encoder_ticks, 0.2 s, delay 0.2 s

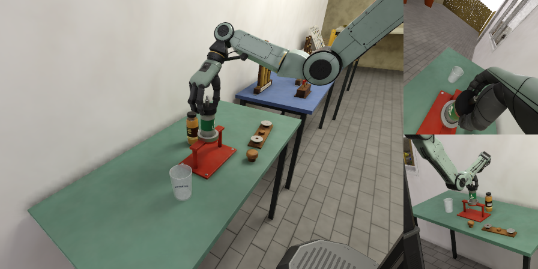R joints -11 30 78 36 -98 -69, 623 231 1060, -1 0 -100, 3 100 0, 62, tips 19 13 149, 31 93 150, 8 94 150, -13 49 77. Torso joints 839. Camera 94 780 1401, 61 -60 -52, -71 -70 -3
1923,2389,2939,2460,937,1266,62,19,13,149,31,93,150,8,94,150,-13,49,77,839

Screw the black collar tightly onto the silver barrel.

1886,2273,3126,2292,1089,1666,46,20,32,147,30,81,148,8,83,147,-13,49,72,839
